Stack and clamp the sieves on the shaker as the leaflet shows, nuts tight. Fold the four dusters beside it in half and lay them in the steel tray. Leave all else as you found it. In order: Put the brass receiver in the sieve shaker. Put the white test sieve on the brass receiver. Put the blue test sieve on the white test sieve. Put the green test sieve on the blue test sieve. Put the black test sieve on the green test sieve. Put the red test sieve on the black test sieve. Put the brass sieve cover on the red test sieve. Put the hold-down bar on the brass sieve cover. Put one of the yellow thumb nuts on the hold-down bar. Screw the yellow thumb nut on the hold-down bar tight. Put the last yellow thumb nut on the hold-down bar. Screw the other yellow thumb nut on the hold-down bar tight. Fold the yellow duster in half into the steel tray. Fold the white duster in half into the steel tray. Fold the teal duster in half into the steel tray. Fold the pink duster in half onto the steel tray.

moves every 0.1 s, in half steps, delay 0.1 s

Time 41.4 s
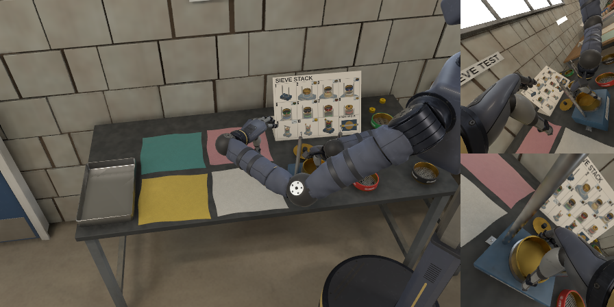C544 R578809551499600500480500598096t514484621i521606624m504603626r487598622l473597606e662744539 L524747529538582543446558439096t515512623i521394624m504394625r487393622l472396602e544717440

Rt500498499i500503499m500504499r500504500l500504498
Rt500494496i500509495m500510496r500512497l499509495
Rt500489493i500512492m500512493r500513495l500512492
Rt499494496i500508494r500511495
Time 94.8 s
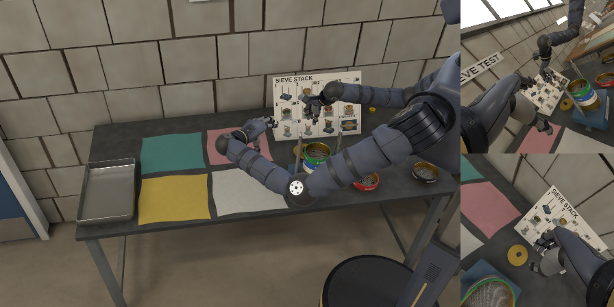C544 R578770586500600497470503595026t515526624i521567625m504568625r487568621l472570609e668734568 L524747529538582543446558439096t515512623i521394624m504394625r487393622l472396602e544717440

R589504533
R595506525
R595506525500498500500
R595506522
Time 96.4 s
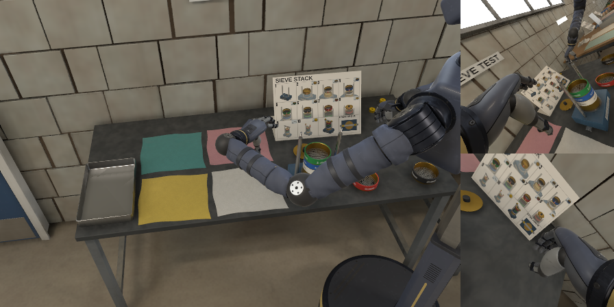C544 R659787591499600500463500593026t515526624i521567625m504568625r487568621l472570609e743702572 L524747529538582543446558439096t515512623i521394624m504394625r487393622l472396602e544717440

R581538465
R577540457
R573542450
R567544443
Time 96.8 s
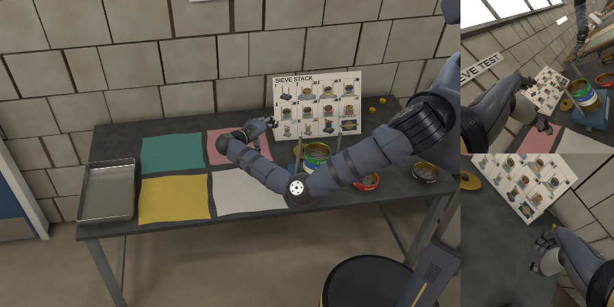C544 R676795583500600500462500592026t515526624i521567625m504568625r487568621l472570609e749696568 L524747529538582543446558439096t515512623i521394624m504394625r487393622l472396602e544717440

R561544440e517506466
R558548439
R553554445
R537560461
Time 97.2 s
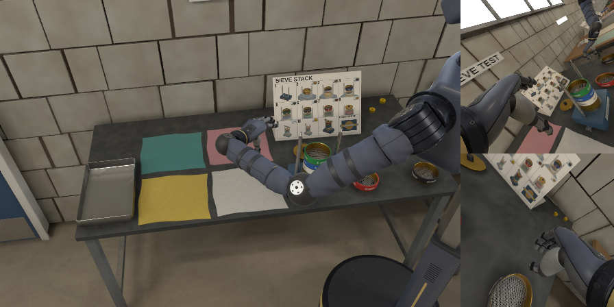C544 R690806570500600500462500593026t515526624i521567625m504568625r487568621l472570609e753699558 L524747529538582543446558439096t515512623i521394624m504394625r487393622l472396602e544717440

R518560481
R505554493
R501546499
R500534500
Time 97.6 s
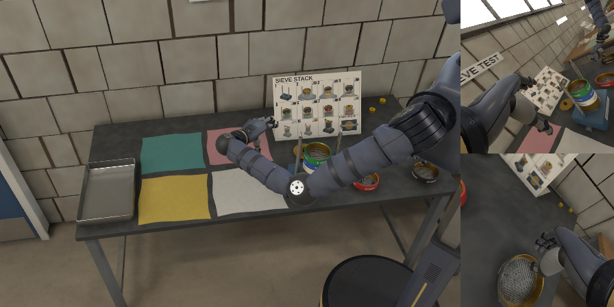C544 R694819565500600500462500592026t515526624i521567625m504568625r487568621l472570609e752708550 L524747529538582543446558439096t515512623i521394624m504394625r487393622l472396602e544717440

R500522500
R500510500
hold
hold
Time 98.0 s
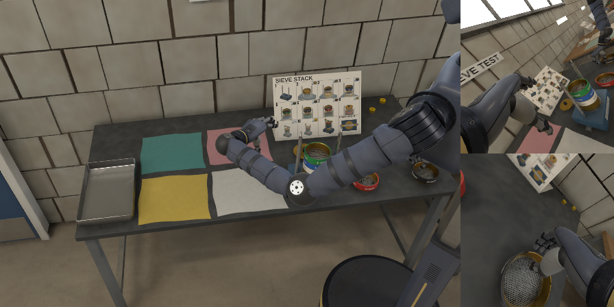C544 R694823565500600500462500593026t515526624i521567625m504568625r487568621l472570609e751710549 L524747529538582543446558439096t515512623i521394624m504394625r487393622l472396602e544717440

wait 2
Rt500505500i500496500m500495500r500495500l501495500
hold
Ri500496500l500495500
Rt500504500i500496500m500495500r500495500l500495500
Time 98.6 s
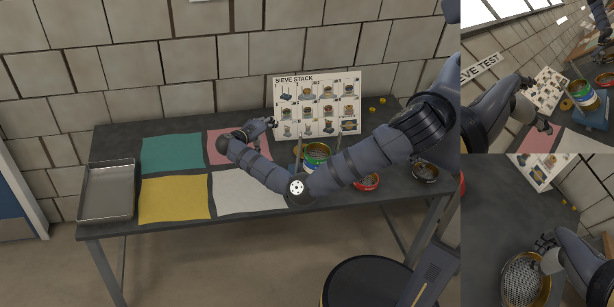C544 R694823566500600500462500593017t515531624i521563625m504563625r487563621l473566609e751710549 L524747529538582543446558439096t515512623i521394624m504394625r487393622l472396602e544717440

Rt500503500i500496500m500495500r500495500l500495500
Rt500503500i500496500m500495500l500495500
Rt500504500i500496500m500495500r500495500l500495500
Rt500504500i500496500m500495500r500495500l500495500
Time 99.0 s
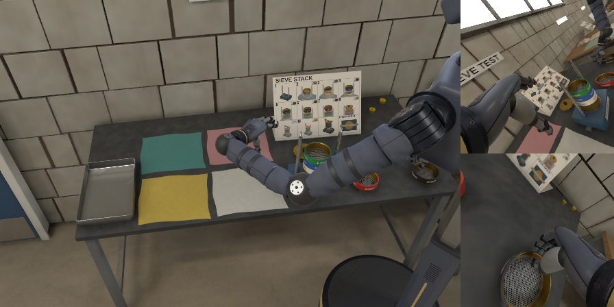C544 R694823566500600500462500593009t515534624i521558625m504557625r487558621l472560609e751710549 L524747529538582543446558439096t515512623i521394624m504394625r487393622l472396602e544717440

Rt500504500i500496500m500495500r500495500l500494500
Rt500504500i500495500m500495500r501495500l500495500
Rt500504500i500495500m501500500
Rt500504500i500495500
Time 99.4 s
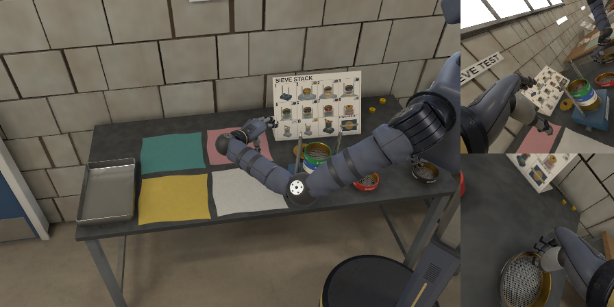C544 R694823566500600500462500593001t515538625i521554626m504554626r488552622l472553609e751710549 L524747529538582543446558439096t515512623i521394624m504394625r487393622l472396602e544717440

Rt500507497i499497498m501496498r500496500l500496500
Rt502520491i499490495m500491496
Rt504531484i498483491m500489495
Rt505533482i499482491m500489495
